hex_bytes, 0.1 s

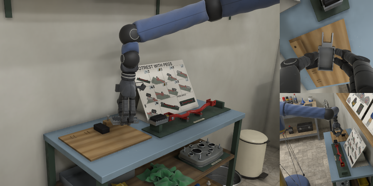R -56 450 1150, -9 100 4, 33 7 -94, 44, tips 0 -34 176, 15 32 178, -15 32 178. Camera 1370, 1 28 96, 100 -3 0

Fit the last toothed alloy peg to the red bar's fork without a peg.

8697C175B8BF6F889FCED800800800800800800800800800
